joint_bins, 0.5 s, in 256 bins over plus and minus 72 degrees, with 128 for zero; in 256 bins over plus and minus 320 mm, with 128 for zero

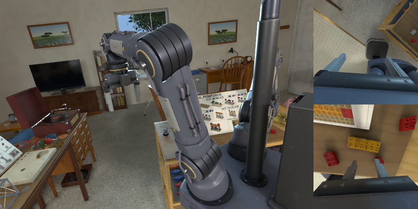R joints 73 31 -9 93 2 36 -62, 143 -640 68, 0 0 -100, -33 -94 0, 48. L joints -1 -2 9 88 -19 98 8, 352 271 463, 0 0 -100, 0 -100 0, 110. Torso joints 577. Base. Camera -222 552 661, 75 -57 -33, -63 -77 -11

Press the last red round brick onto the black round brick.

138 135 130 116 131 133 119 112 128 128 128 128 128 128 128 255 128 128 128 128
